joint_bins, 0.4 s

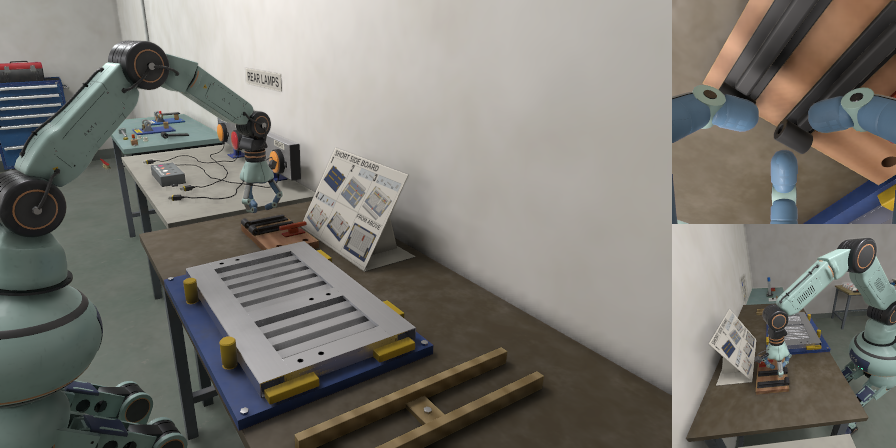R joints -3 32 83 -1 55 101, 542 29 853, -1 0 -100, -14 -99 0, 35, tips 0 -26 133, 21 13 133, -22 13 133. Torso joints 181. Base. Camera -241 -1129 1347, 64 68 -37, 72 -69 -1

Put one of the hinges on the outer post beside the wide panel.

123 141 103 127 140 153 63 128 128 128 128 128 128 128 128 128 128 128 128 128
